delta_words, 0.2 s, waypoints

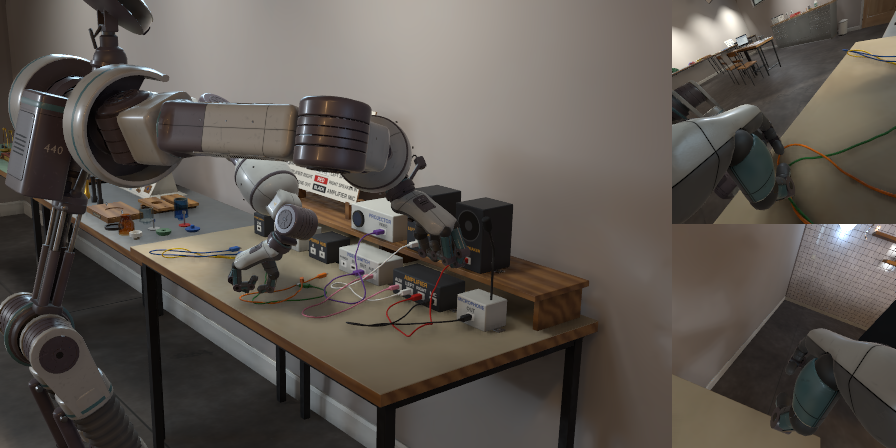R 227 534 1672, 21 97 15, 58 0 -81, 20, tips 24 30 133, 25 86 135, 9 54 93. L -215 743 2075, -1 98 20, 100 1 0, 7, tips 24 -39 133, 26 -78 135, 9 -55 93. Base. Camera 1571, 0 26 97, 100 0 0

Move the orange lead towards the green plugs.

R right 0 close 1t500500500i500500500m500500499 L left 2 down 9 away 14 open 1t500500500i500500500m500500500 B500500500
